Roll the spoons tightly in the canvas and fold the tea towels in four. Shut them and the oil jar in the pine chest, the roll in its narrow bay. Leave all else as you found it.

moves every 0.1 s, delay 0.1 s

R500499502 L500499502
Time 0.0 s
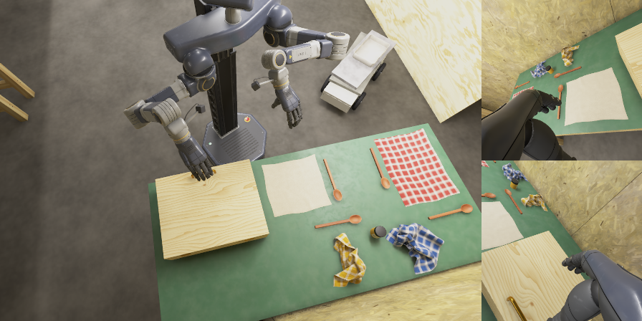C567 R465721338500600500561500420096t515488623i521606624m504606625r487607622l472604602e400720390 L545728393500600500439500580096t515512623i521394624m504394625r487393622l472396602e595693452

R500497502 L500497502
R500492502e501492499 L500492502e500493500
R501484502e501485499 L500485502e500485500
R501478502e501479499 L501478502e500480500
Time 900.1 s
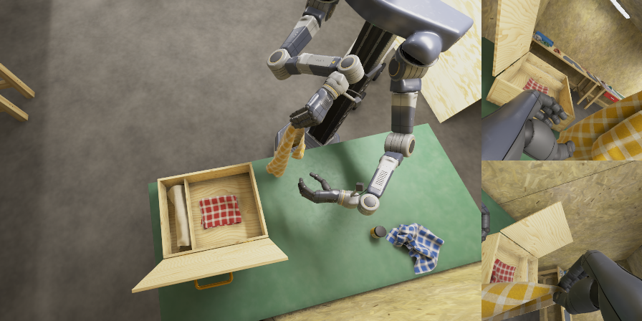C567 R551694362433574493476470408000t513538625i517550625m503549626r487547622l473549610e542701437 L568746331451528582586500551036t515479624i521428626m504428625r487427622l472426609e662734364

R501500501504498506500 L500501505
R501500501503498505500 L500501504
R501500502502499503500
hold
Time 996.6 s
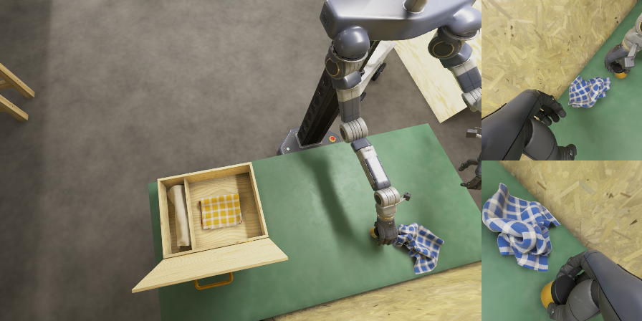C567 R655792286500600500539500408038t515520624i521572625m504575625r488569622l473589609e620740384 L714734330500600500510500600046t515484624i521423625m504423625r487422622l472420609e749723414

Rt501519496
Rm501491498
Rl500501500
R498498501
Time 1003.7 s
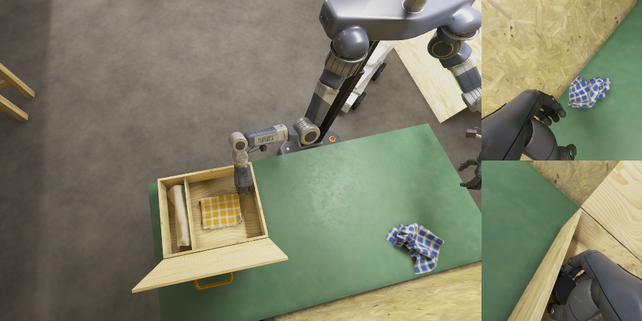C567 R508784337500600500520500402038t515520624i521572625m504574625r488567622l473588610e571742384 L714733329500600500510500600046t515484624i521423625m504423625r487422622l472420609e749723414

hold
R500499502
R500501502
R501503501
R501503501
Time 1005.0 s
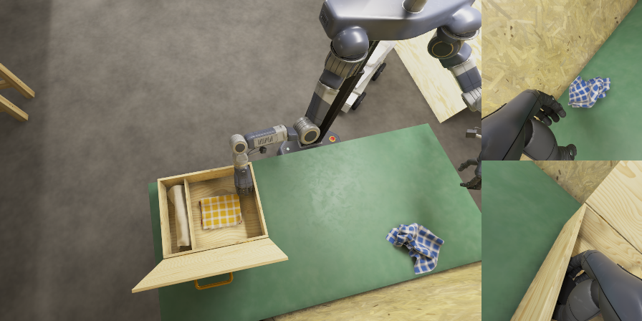C567 R508789337500600500520500402038t515520624i521572625m504574625r488567622l473588610e571743385 L714733329500600500510500600046t515484624i521423625m504423625r487422622l472420609e749723414

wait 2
Ri500489498m500491497
hold
R501500501
hold
R501501501
hold
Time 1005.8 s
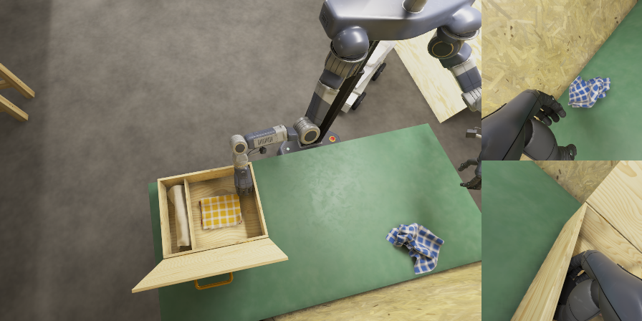C567 R508790337500600500520500402038t515520624i522571625m504574625r488567622l473588610e571743385 L714733330500600500510500600046t515484624i521423625m504423625r487422622l472420609e749723414

R500502501
hold
R500499501
hold
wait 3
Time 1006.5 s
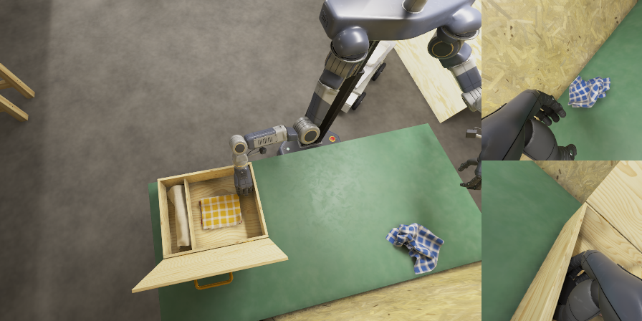C567 R508789337500600500520500402038t515519624i521572625m504574625r488567622l473588610e571743385 L714733329500600500510500600046t515484624i521423625m504423625r487422622l472420609e748723414

hold
Rt501514497i499493498m500494498
Rt500504500i500498500m500498500l500501500
Rt500499500i500501500m500501500r500501500
Rt500498500i500502500m500502500r500503500l500502499
Rt500497500i500503500m500503500r500504500l500503499
Rt500496500i500505500m500504500r500506500l500505498
Rt500493500i500509500m500507500r500514500l500506498
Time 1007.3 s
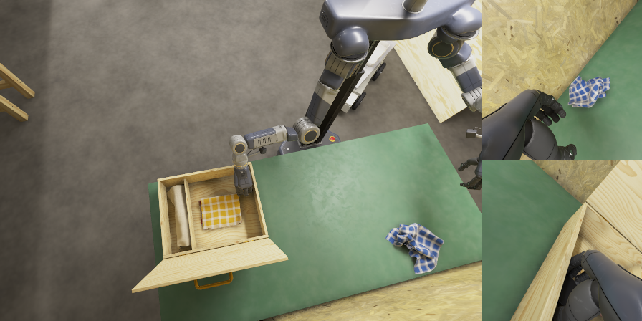C567 R508790337500600500520500402044t515516625i521575625m504577625r488570622l472591608e571743385 L714733329500600500510500600046t515484624i521423625m504423625r487422622l472420609e749723414

Rt500495500l500503499
Rl500502499
Rl500498501
Rl500496502
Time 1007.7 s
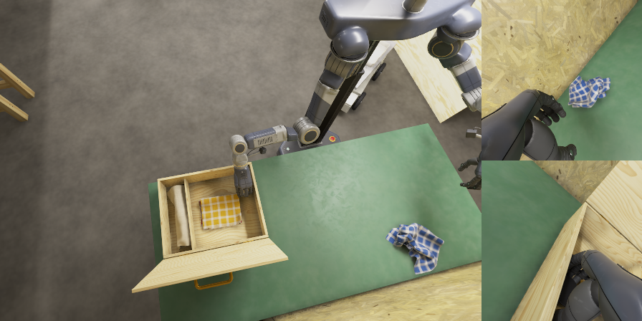C567 R508790337500600500520500402057t515511625i521583625m503583625r488583622l473594607e571743385 L714733329500600500510500600046t515484624i521423625m504423625r487422622l472420609e749723414

Rl500495502
Rl500495501
Rl500495501
hold
R501497501l500498500
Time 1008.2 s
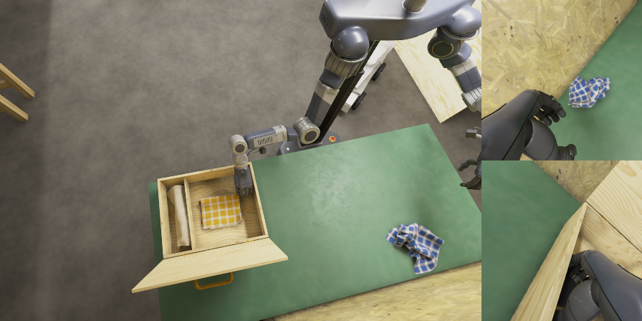C567 R508790337500600500520500402057t515511625i521583625m503583625r488583622l473587609e571743385 L714733329500600500510500600046t515484624i521423625m504423625r487422622l472420609e749723414

R501490501
R501480501
R501469501
R502461501
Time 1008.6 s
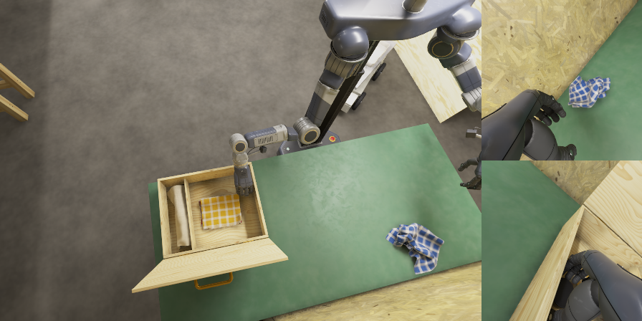C567 R508784337500600500520500402057t515511625i521583625m503583625r488583622l473585609e571742384 L714733329500600500510500600046t515484624i521423625m504423625r487422622l472420609e749723414

R504459500
R506461499
R511466497
R517471496500499500500
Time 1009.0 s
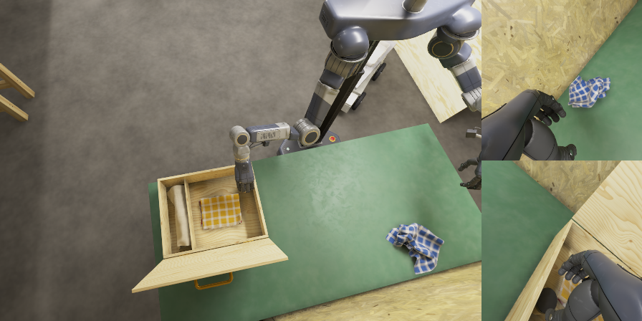C567 R510767336500600499520499402057t515511625i521583625m503583625r488583622l473585609e571740381 L714733329500600500510500600046t515484624i521423625m504423625r487422622l472420609e749723414

R525479495500498500500
R531486494499497499500
R536491494499496499500
R538494493499497499500e524508502
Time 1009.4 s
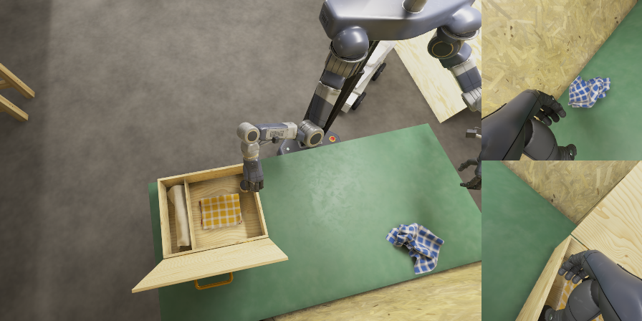C567 R522759334500600499523499403057t515511625i521583625m503583625r488583622l473585609e577742381 L714733329500600500510500600046t515484624i521423625m504423625r487422622l472420609e749723414

R540496492499497499500
R540496492499497500500r500498500l500498500
R540496492499497500500t500506500i499497500m501498500
R540496492499496499500t500504500i500496500m501496500r500496500l500497500
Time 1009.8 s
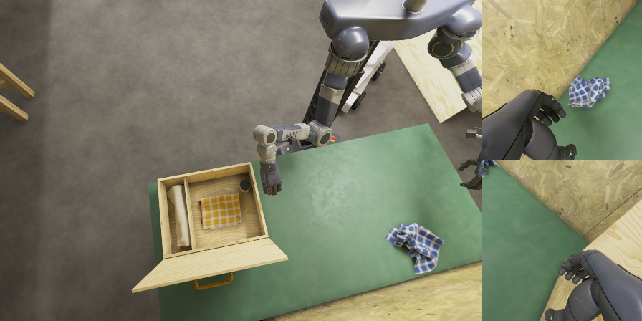C567 R537757330500600498527498404057t515511625i521583625m503583625r488583622l473585609e585745383 L714734329500600500510500600046t515484624i521423625m504423625r487422622l472420609e749723414

R541496492499496499500t500501500i500499500m500499500l500497500
R540497492499497499500t500505500i500496500m500498500r500495500l500495500
R540498491499497499500t500503500i500496500m500496500l500497500
R540499491499496499500t500504500i500498500m500498500r500496500l500496500
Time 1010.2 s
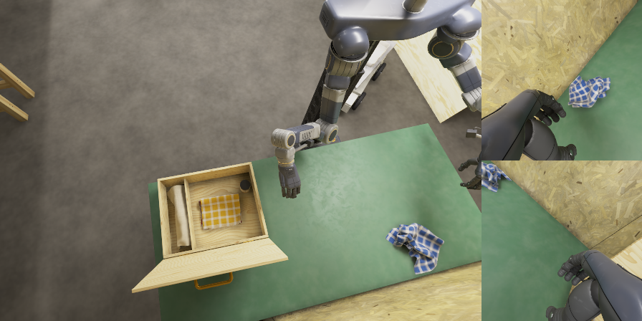C567 R555756326501600496532496405051t515514625i521580625m504581625r488579622l473580609e593748388 L714733329500600500510500600046t515484624i521423625m504423625r487422622l472420609e749723414

R539500490499494499500t500510498i500494499m500496499r500497500l500497500
R538502489498494499500t500504500i500495500m500495500r500495500l500496500
R539504488498494499500t500504500l500496500
R539504488499493499500t500501501i500496501m500496501r500495500l500496500
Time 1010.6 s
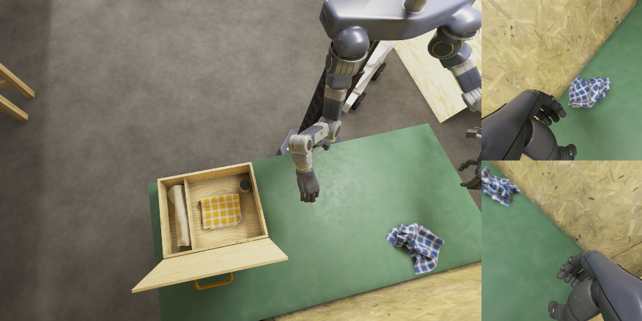C567 R574756321502600494540494408036t515523624i521573625m504575625r488573622l473575609e599751394 L714733329500600500510500600046t515484624i521423625m504423625r487422622l472420609e749723414

R539504488499493499500t500503500i500496500m500495500l500496500
R538504488499494499500t500504500i500495500m500495500r500496500l500496500e510500503
R538505488499493499500t500504500i500496500m500494500r500497500l500496500e510499502
R538504488498493499500t500504499i500497499m500499499e508499501
